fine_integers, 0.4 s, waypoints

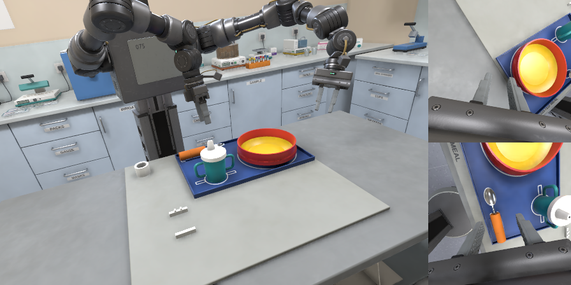R 403 36 152, 20 5 -98, 97 -18 19, 60. L 651 351 168, 15 -47 -87, -81 -56 16, 30. Base. Camera 1148 -320 466, -80 41 -45, 50 86 -11
40310,3624,15166,23277,19521,2799,5971,65059,35146,16760,24427,-12253,5037,2970,0,0,0

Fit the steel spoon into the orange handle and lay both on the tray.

done
